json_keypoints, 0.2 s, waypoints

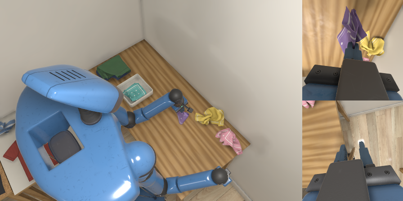R 460 -412 959, 38 2 -93, -2 -100 -3, 34. L 538 37 986, 24 0 -97, 97 0 24, 3. Base. Camera -26 -515 2378, 28 44 -85, 80 -60 -5
{"right": {"points": [414.6, -414.1, 1070.1, 460.5, -384.7, 959.9, 459.2, -438.4, 958.1]}, "left": {"points": [509.1, 37.6, 1101.9, 549.6, 37.5, 988.3, 526.9, 37.4, 982.7]}, "base": [0.0, 0.0, 0.000]}

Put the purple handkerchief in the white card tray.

{"right": {"points": [414.6, -414.2, 1070.1, 460.4, -384.8, 959.8, 459.1, -438.5, 958.1]}, "left": {"points": [514.6, 83.6, 1106.1, 558.4, 84.3, 993.9, 539.2, 84.3, 988.2]}, "base": [0.0, -0.1, 0.000]}
